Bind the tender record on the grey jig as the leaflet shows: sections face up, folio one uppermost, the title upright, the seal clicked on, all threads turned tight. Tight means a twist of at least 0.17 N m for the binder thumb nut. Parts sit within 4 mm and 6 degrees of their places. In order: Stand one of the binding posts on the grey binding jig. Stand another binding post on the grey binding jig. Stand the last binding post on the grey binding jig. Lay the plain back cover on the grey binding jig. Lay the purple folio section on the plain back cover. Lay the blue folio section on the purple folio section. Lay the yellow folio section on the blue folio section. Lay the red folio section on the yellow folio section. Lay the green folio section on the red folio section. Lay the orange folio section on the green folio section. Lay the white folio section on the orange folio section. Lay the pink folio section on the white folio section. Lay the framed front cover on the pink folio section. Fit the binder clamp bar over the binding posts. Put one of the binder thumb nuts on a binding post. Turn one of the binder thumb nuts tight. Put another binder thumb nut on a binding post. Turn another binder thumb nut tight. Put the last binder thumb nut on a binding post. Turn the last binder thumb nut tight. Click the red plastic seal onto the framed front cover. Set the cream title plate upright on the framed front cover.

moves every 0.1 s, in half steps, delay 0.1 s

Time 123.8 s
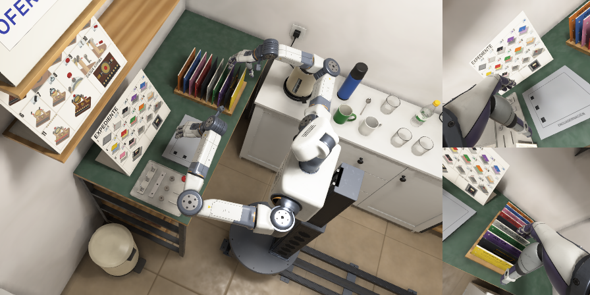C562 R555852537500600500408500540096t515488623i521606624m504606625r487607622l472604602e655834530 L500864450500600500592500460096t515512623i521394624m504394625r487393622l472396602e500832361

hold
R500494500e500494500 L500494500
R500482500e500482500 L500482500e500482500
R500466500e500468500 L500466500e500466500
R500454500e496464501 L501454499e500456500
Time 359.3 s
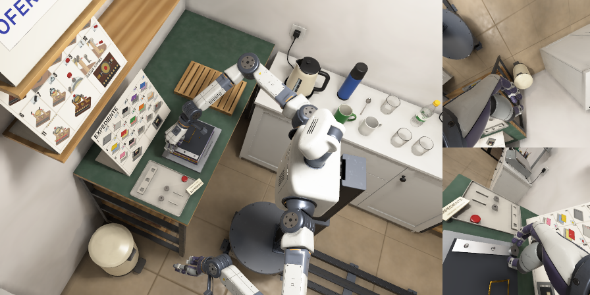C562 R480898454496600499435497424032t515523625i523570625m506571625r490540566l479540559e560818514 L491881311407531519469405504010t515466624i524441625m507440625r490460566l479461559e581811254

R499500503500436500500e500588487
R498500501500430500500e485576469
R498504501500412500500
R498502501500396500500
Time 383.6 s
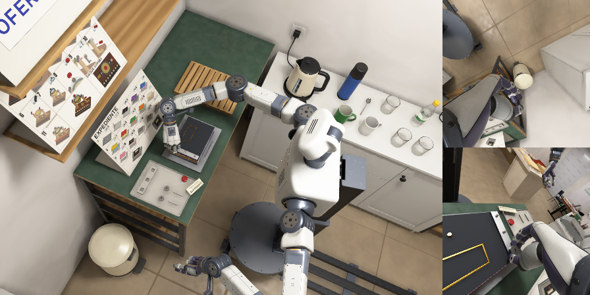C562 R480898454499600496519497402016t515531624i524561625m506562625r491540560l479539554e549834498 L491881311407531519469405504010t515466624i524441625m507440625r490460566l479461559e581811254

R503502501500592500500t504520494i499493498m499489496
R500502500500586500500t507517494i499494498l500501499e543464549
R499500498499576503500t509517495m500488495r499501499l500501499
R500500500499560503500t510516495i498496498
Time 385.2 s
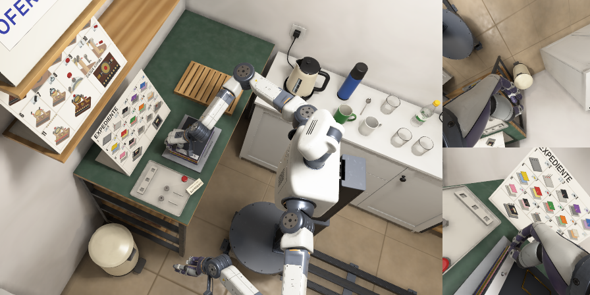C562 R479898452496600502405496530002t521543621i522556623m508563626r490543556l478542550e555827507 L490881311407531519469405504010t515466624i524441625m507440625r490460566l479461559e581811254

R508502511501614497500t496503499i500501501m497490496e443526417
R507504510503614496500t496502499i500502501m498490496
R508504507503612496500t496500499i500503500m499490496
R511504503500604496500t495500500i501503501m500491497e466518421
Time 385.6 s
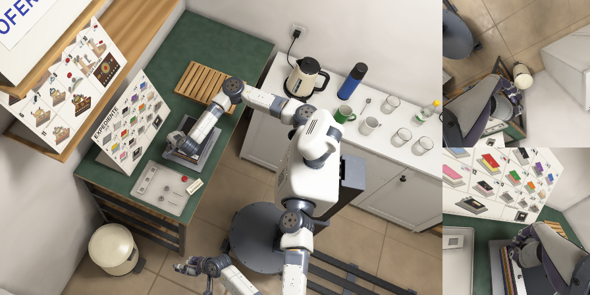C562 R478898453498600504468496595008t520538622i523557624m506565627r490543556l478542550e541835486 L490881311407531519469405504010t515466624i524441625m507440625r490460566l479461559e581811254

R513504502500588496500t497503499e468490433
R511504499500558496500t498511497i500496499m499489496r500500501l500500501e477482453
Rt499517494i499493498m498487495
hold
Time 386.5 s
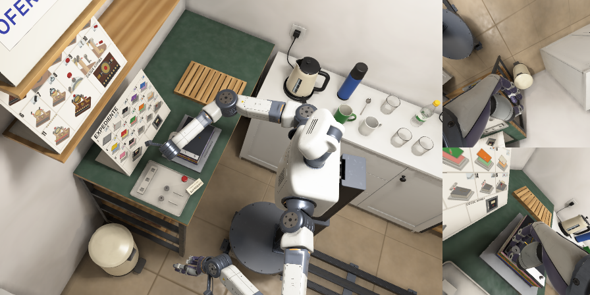C562 R479898454501600504520496598014t520534624i524560625m507565627r490543556l478542551e537833476 L491881311407531519469405504010t515466624i524441625m507440625r490460566l479461559e581811254

Rt500496500i500504500m500504500
Rt497492500i500508500m500506499r500499502l501498502
Rt496490500i499508500m500504499r500498506l500499503
Rt496494501m500501499l501498505
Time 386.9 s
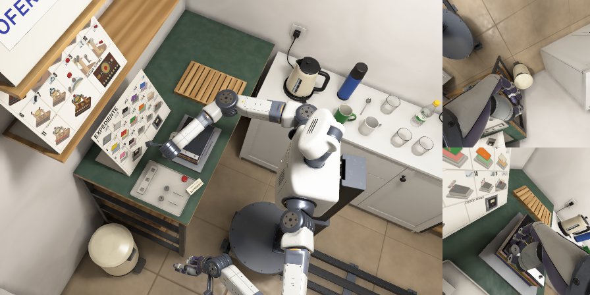C562 R480899454502600504520496598027t518527624i524567625m507571626r490542558l478541553e537833476 L491881311407531519469405504010t515466624i524441625m507440625r490460566l479461559e581811254

Ri500502501r500500504
R500498500500492500500r500500502l500500502
R500498500500482500500i500499500r500500502l500500502
R500498500500452500500m500499500
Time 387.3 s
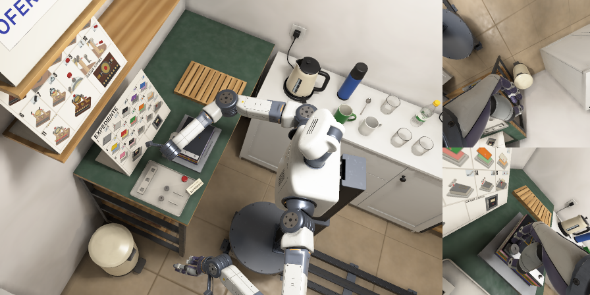C562 R480898453502600504518496598034t516523625i524571626m507571626r490541563l479540557e537833477 L491881311407531519469405504010t515466624i524441625m507440625r490460566l479461559e581811254

R502498499500418500500r500500502l501499502e519474560
R503500501500402500500r500499501
R504500503500398500500l500500501
R504500500500408500500r500499501e538472570
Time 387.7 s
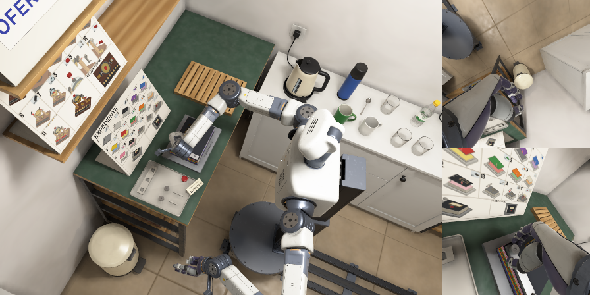C562 R480898453500600505466496594033t515523625i524570625m507570626r490541565l479539559e541829488 L491881311407531519469405504010t515466624i524441625m507440625r490460566l479461559e581811254

R502500499500422500500
R502500499500452500500
R500500500500482500500
hold
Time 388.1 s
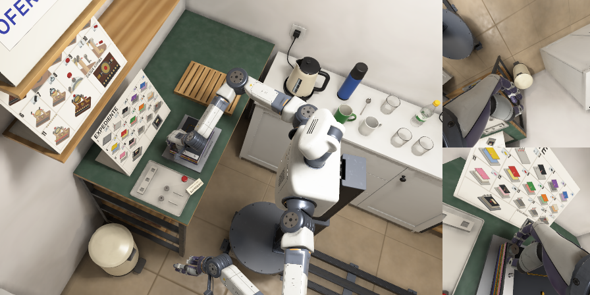C562 R481898453498600505421495561033t515523625i524570625m507570626r490540566l478539559e548824500 L491880311407531519470405504010t515466624i524441625m507440625r490460566l479461559e581811254

hold
R499500503t500504500i500497500m500496500
R497500504t500506500i500495500m500494500
Rm500494500
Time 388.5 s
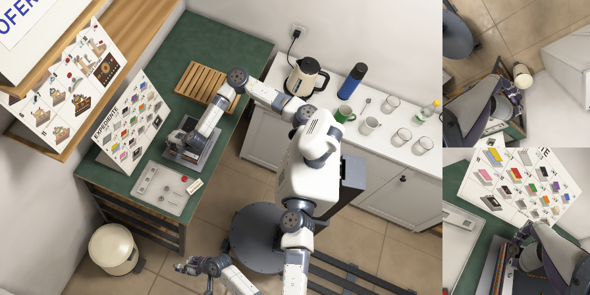C562 R480898453498600505420495560031t516524625i524570625m507569626r490540566l478539559e548824501 L491881311407531519469405504010t515466624i524441625m507440625r490460566l479461559e581811254

R500502500t499505500i500495500m500494500
Rt499505500i500495500m500499500
R500502500498506501500t500501499i500500499m500498499
R500502500499540498500t501516495i499494498m499490496r500500498l500500499e479506470
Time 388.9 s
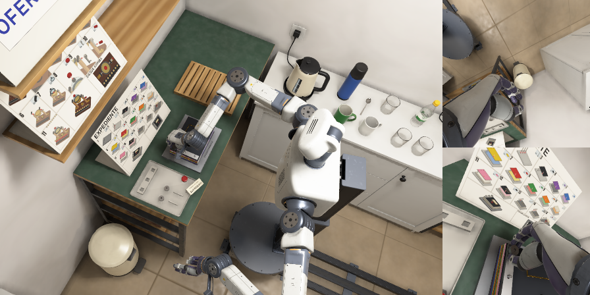C562 R480898454498600505420495560020t515530625i524564625m507564626r490540566l478539559e548824501 L491881311407531519469405504010t515466624i524441625m507440625r490460566l479461559e581811254

R497502499499578498500t503525490i498489496m499485493r500500497l501500497
R495502498500602500500t503527490i498487496e454528420
R496500500502610499500t507529487i498486495m499486493r500500497l501501497
R497500499502606499500t511531486m499484492r500500497
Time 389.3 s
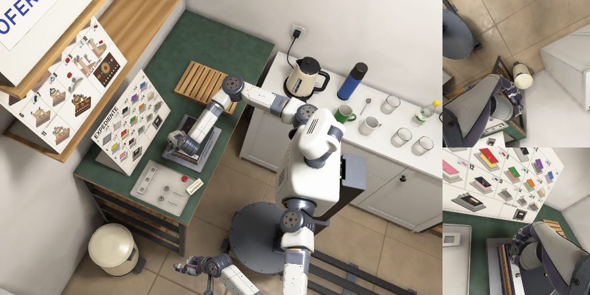C562 R480899454500600504458497591015t510532623i524561624m506562625r490540564l479539557e542828490 L491881311407531519469405504010t515466624i524441625m507440625r490460566l479461559e581811254

R500500500502590499500t515529487i498490496r500500497l500500498
R498498501502552499500t518525490m500485493r500500497l500500498
R500498500500520500500t520522492i496490496m499487494r500500497l500500498
Rt512518494i497491497m499491496l500501498
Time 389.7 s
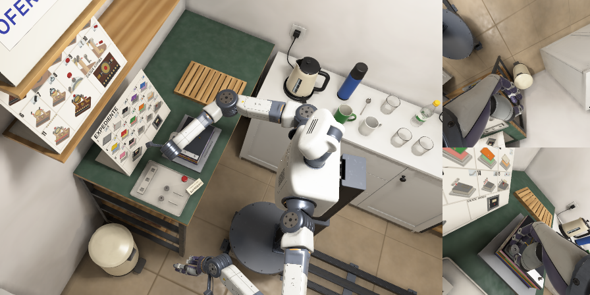C562 R480899454504600504520496598010t505536622i525562624m507560624r491540560l479540554e537834476 L491880311407531519469405504010t515466624i524441625m507440625r490460566l479461559e581811254

Rt510516495i498492498m499493497r499501498l500501498
R489498501500500500500t509516495i498489497m500494498
Rt509510498i499493498m500498500r500500501l500500501
Rt508497501i499500500m501507502r500498503l500500503
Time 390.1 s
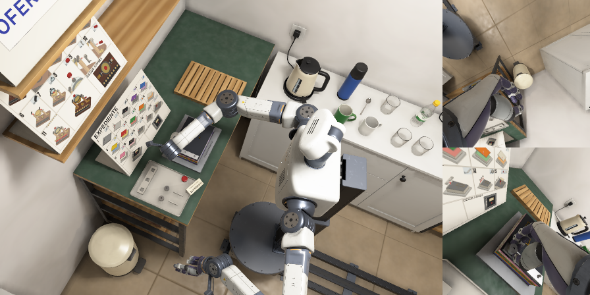C562 R481899454504600503520496598009t507537622i524564625m505557623r490541557l479541552e537834476 L491880311407531519470405504010t515466624i524441625m507440625r490460566l479461559e581811254

Rt508489502i500505500m501512502r500500505l501497505
Rt508488502i500506500m501513502r500500505l500498506
Rt505490501i500505500m501509501l500499504
Rt501496500i500502500m500503500r500500502l500501503
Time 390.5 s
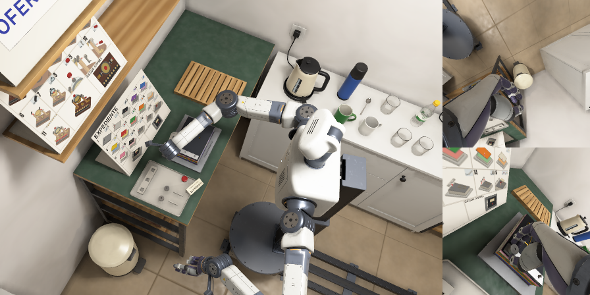C562 R480899454504600503520496598029t515525624i524569625m506569625r490540563l479538558e537834476 L491881311407531519469405504010t515466624i524441625m507440625r490460566l479461559e581811254

Rr500500502
Rt499501500m500498500
Rm500499500
hold
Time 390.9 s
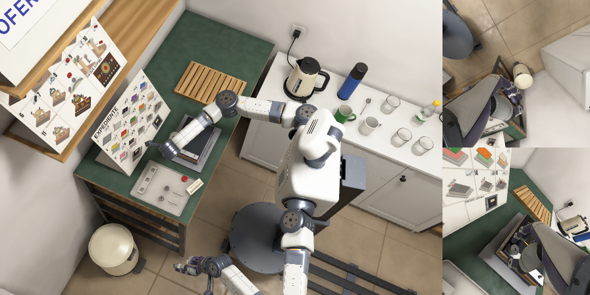C562 R480898454503600503520496598033t516523624i524570625m506571625r490540565l479539560e537834476 L491880311407531519469405504010t515466624i524441625m507440625r490460566l479461559e581811254

R500494500e499490503
R500486500e496484502
R500474496500492500500e498472508
R499466489500482500500e498458513
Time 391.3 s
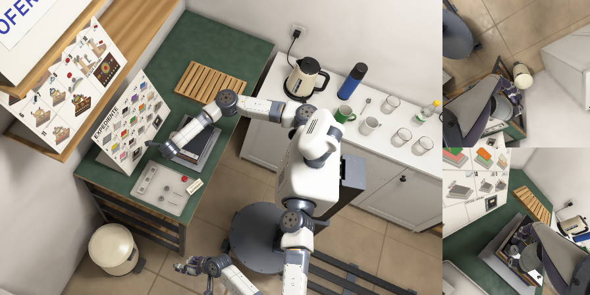C562 R480897454503600503520496598032t515524624i524570625m506570625r490540566l479539560e536832476 L491881311407531519469405504010t515466624i524441625m507440625r490460566l479461559e581811254

R497470481500462500500e496444514
R495482473499444498500e501452518
R495492466499432498500e504468520
R495500462499426498500e509480525
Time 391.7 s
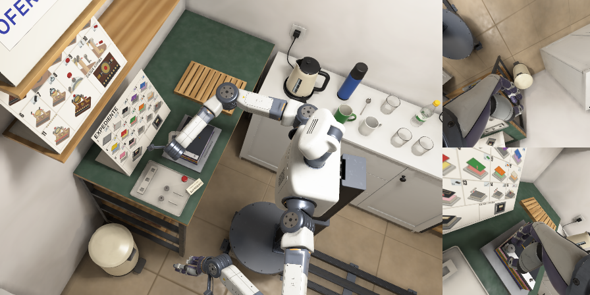C562 R479891450503600504493496600032t515524624i524570625m506570625r490540566l479539560e536822479 L491881311407531519469405504010t515466624i524441625m507440625r490460566l479461559e581811254

R494504460497424499500e509484525
R493506463497424499500e513494532
R493508463497422499500e515498533 Le499500503
R493506463497422499500e515492531
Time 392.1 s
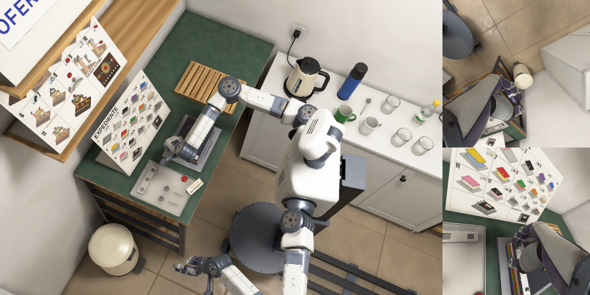C562 R478892440501600504434498575032t515524624i524570625m506570625r490540566l479539560e539819486 L491881311407531519469405504010t515466624i524441625m507440625r490460566l479461559e582811254

R494508460497422499500e517492532
R495510462497422499500e514496526
R493510463497422499500e512490523
R493514463497422499500
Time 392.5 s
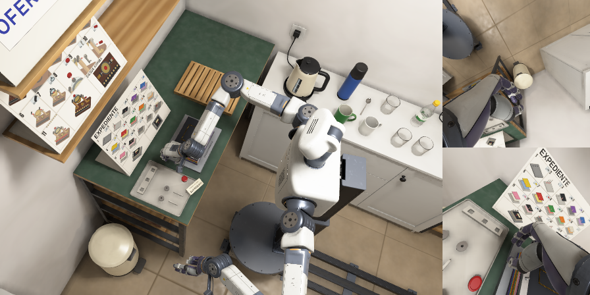C562 R476894432500600504403499525032t515524624i524570625m506570625r490540566l479539560e541817492 L491881311407531519469405504010t515466624i524441625m507440625r490460566l479461559e581811254

R492512461497422499500
R493514463497424499500e503492505
R493516463497426499500
R493514465497430499500
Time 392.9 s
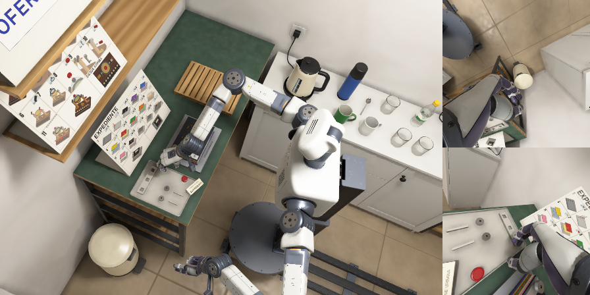C562 R475897423499600503406500467032t515524624i524570625m506570625r490540566l479539560e542815493 L491880311407531519469405504010t515466624i524441625m507440625r490460566l479461559e581810254

R493514470496438497500
R492512473497444499500
R493512474498448501500
R494514472497446499500e498568488
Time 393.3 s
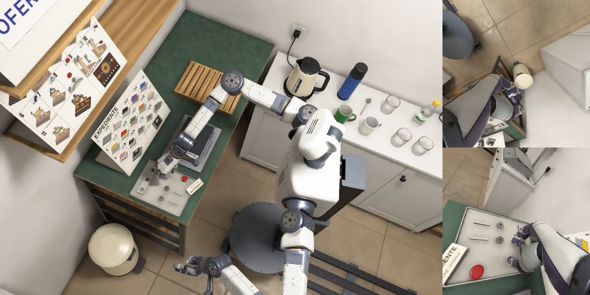C562 R474900417499600502429501429032t515524624i524570625m506570625r490540566l479539560e540817489 L491881311407531519469405504010t515466624i524441625m507440625r490460566l479461559e581810254

R494516472497442499500e505600484
R495518473498440501500e503598469
R496524475500444500500e493572449
R497528474500450500500e489550442
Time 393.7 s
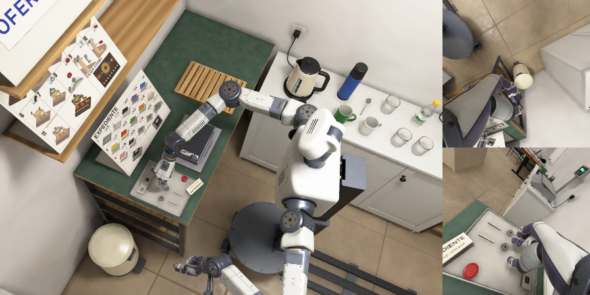C562 R473903411500600500460500408032t515524624i524570625m506570625r490540566l479539560e540832485 L491880311407531519469405504010t515466624i524441625m507440625r490460566l479461559e581810254

R498522483498468501500e491526459
R501516493498484501500
R500508500
hold
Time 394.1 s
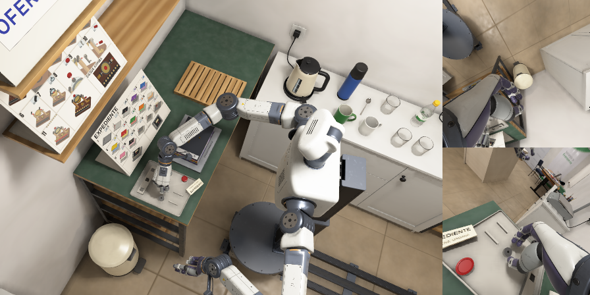C562 R472908407500600499485499401032t515524624i524570625m506570625r490540566l479539560e539839476 L491881311407531519469405504010t515466624i524441625m507440625r490460566l479461559e581810254

hold
hold
hold
hold
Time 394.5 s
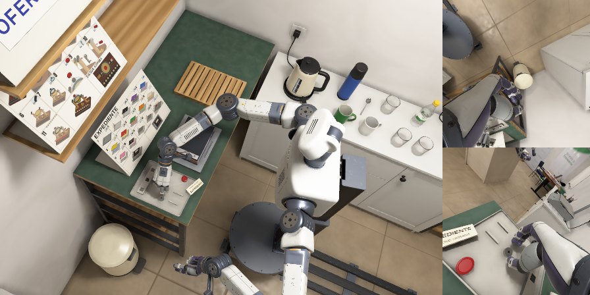C562 R472908407500600499485499401032t515524624i524570625m506570625r490540566l479539560e539840476 L491881311407531519469405504010t515466624i524441625m507440625r490460566l479461559e581810254

hold
hold
hold
hold
hold
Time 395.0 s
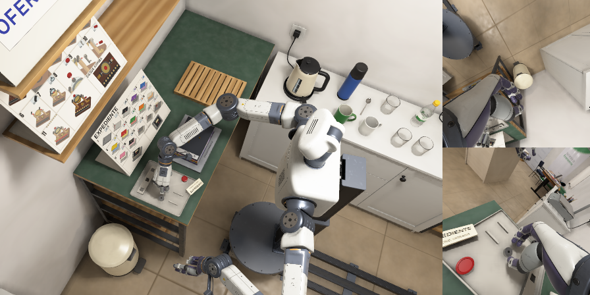C562 R472908407500600499485499401032t515524624i524570625m506570625r490540566l479539560e539840476 L491881311407531519469405504010t515466624i524441625m507440625r490460566l479461559e581810254

R502506499
R502514499
R502526499
R500530500
R500528500
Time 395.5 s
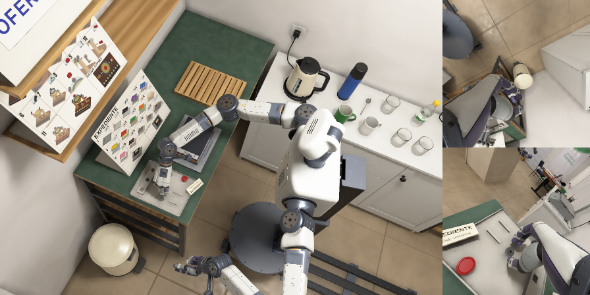C562 R473911407500600499485499401032t515524624i524570625m506570625r490540566l479539560e539841475 L491881311407531519469405504010t515466624i524441625m507440625r490460566l479461559e581810254

R500518500
R500508500
hold
hold
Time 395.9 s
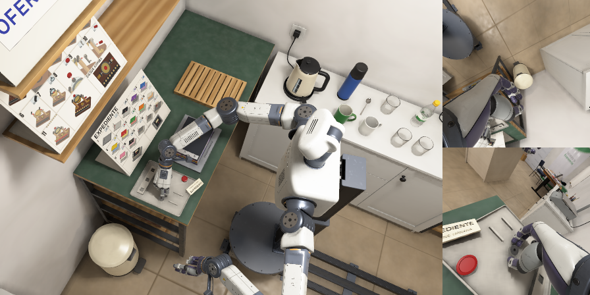C562 R473915407500600499485499401032t515524624i524570625m506570625r490540566l479539560e539844473 L491881311407531519469405504010t515466624i524441625m507440625r490460566l479461559e581810254

Rt500505500i500496500m500495500
hold
Ri500496500m500495500
Rt500504500i500496500m500497500
Rt500509498i499496499m500495498r500501499l500500499
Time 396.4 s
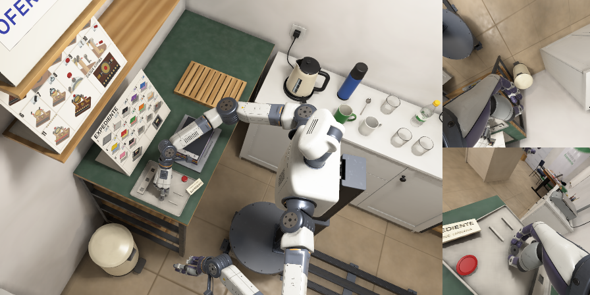C562 R473915407500600499485499401022t515528624i524566625m506565625r490540566l479539560e539844473 L491881311407531519469405504010t515466624i524441625m507440625r490460566l479461559e581810254

Rt502522492i498490497m499489495r500500498l500500497
Rt502522492r500500497l501500497
Rt502519493i499490497r500500497
Rt501516495r500500497l501501498
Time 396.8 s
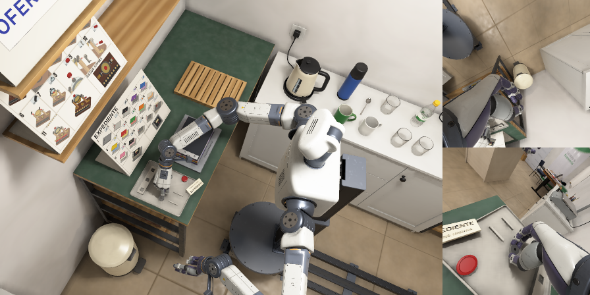C562 R473915407500600499485499401016t516533623i523564625m505563625r490540563l479539557e539844473 L491881311407531519469405504010t515466624i524441625m507440625r490460566l479461559e581810254

Rt500514496i499491498m500491497r500500497l501500498
R502498499t500513496i499492498r500500497l500500498
R502490499t500512496i499494498m501493498r500500497l500500498
R501478502502498499500t500511497i499495498m501495498l500500498
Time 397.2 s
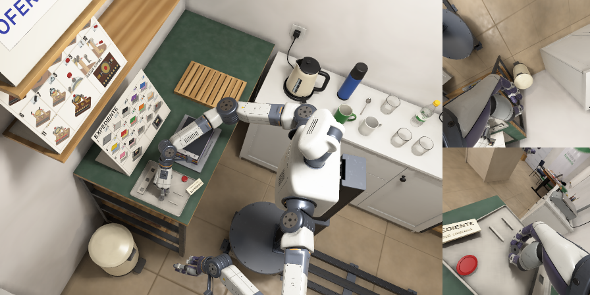C562 R473915407500600499485499401016t516532624i524563625m505562625r490540560l479540555e539844474 L491881311407531519469405504010t515466624i524441625m507440625r490460566l479461559e581810254

R503462510500488500500t500509498i499497499r500501498l500501498
R507450521500476500500t499507498m500496498l500501498
R517450539500458500500
R524450553500442500500i499497499m500496499r499501499l500501499e494472510
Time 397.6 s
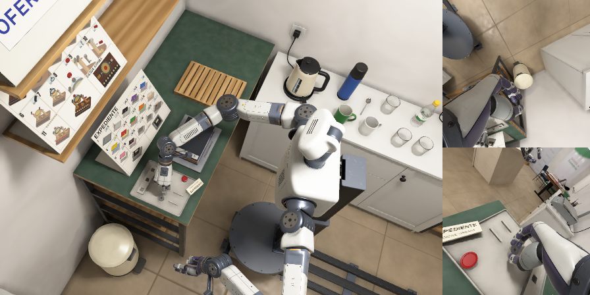C562 R474908409500600499494499400017t515531624i524563625m506563625r491541558l479541552e539841476 L491881311407531519469405504010t515466624i524441625m507440625r490460566l479461559e581810254

R528456560500434500500t500509497i499496499l500501499e490470503
R528460564500428500500t501512497i499495499m500494498r500501499e491472496
R528466564501426497500m500493497r500502499
R529468566501424497500i499494498
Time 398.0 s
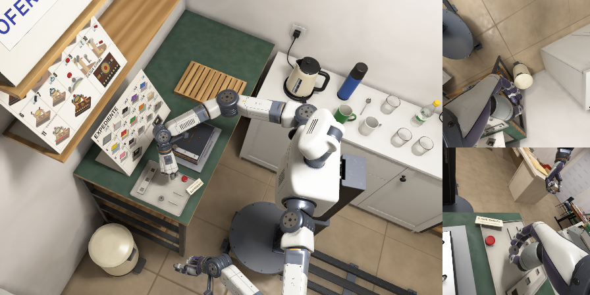C562 R479898422499600499540500408017t515531624i524564625m506564625r490541556l478542551e538835478 L491880311407531519469405504010t515466624i524441625m507440625r490460566l479461559e581810254

R530474563502426499500t501511497
R531478565502426499500t501509497i499496498m500495498
R531482565502426499500t500508497i499497499e496476505
R529488562502430499500e500476512
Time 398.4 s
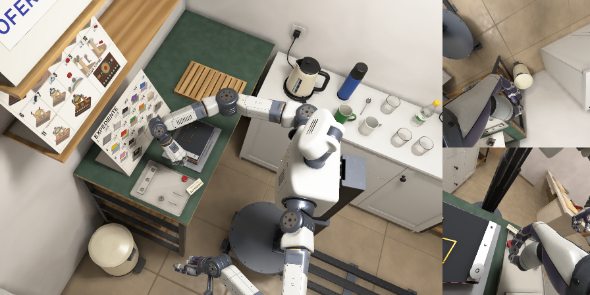C562 R486892436499600499583500444017t515531624i524563625m506563625r490543556l478542551e536831477 L491881311407531519469405504010t515466624i524441625m507440625r490460566l479461559e581810254

R524496553502440499500t501512497i499494499m500494498
R520506541502452499500t501516495i499492498m499491497
R512512526502470499500t501517495
R504512511502488499500t501515495
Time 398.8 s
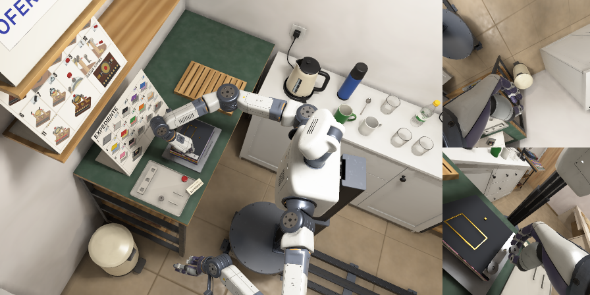C562 R491891448499600499599501486017t515532624i524563625m506563625r490543556l478542551e537827480 L491881311407531519469405504010t515466624i524441625m507440625r490460566l479461559e581810254

Rt501513496i498494498m500493497
R500502500t500511496
R500500500500500500500t500510497i499495498m501494497
hold
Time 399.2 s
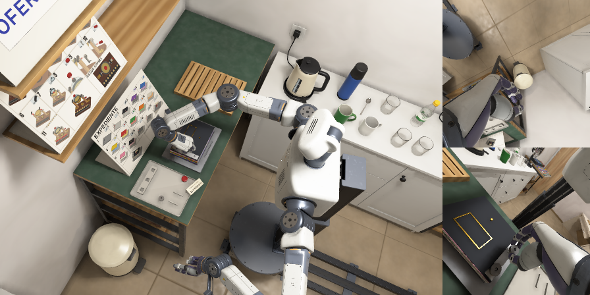C562 R492893449500600500600500491017t515531624i523563625m506563625r490543556l478542551e537828480 L491881311407531519469405504010t515466624i524441625m507440625r490460566l479461559e581810254

Rt500512497
Rt501515496i499494499m500493498
Rt501516495i499493498m499492497
hold
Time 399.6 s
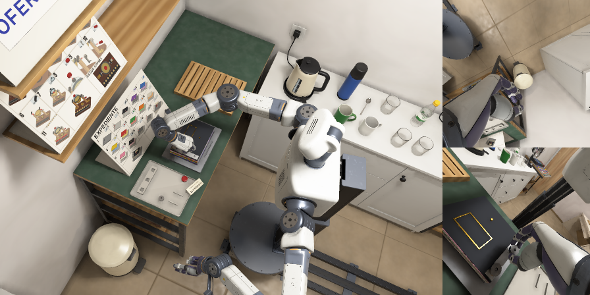C562 R492893449500600500600500491017t515531624i524563625m507563625r490543556l478542551e537828480 L491881311407531519469405504010t515466624i524441625m507440625r490460566l479461559e581810254

Rt500512496i499493498m500493497
Rt500511497i499495499
R500502500t500509498m500494498
R500504500499500498500
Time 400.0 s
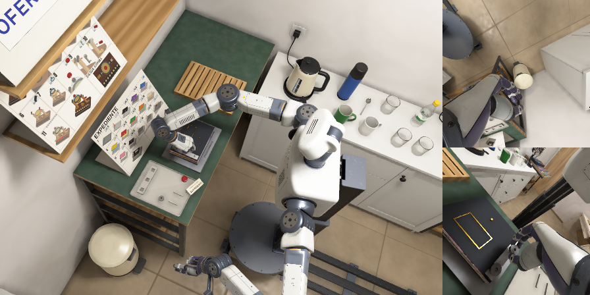C562 R492893449500600500600500491017t515532624i524563625m506563625r490543556l478542551e537828480 L491881311407531519469405504010t515466624i524441625m507440625r490460566l479461559e581810254

R500506500498500496500t500509498i499496499m500495498
R500510500498500496500t500507498i499498499m500496499
R499512498498500496500t500505498m500497499
R499510498t500504499i499499500m500498499r500500501l500500501
